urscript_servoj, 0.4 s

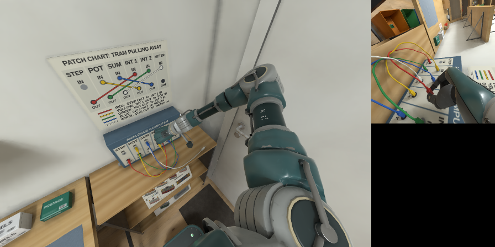R joints 102 51 -141 102 26 4 11, 544 -145 161, 58 0 -81, 0 100 0, 1, tips 15 35 124, 16 58 126, 7 45 63, -10 43 56, -22 41 51. Torso joints 858. Base. Camera 106 -29 733, 59 -38 -71, -54 -84 0
servoj([1.7769, 0.8941, -2.4659, 1.7878, 0.4486, 0.0693, 0.1874])
rq_move(253)
set_thumb([0.015, 0.035, 0.124])
set_index([0.016, 0.058, 0.126])
set_middle([0.007, 0.045, 0.063])
set_ring([-0.010, 0.043, 0.056])
set_little([-0.022, 0.041, 0.051])
set_torso([0.858])
set_base([0.000, 0.000, 0.0000])

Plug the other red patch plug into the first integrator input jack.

servoj([1.7006, 0.8507, -2.4422, 1.6905, 0.4256, 0.1457, 0.1689])
rq_move(255)
set_thumb([0.016, 0.044, 0.122])
set_index([0.018, 0.049, 0.123])
set_ring([-0.010, 0.043, 0.055])
set_little([-0.021, 0.041, 0.052])
set_base([0.000, 0.000, -0.0003])
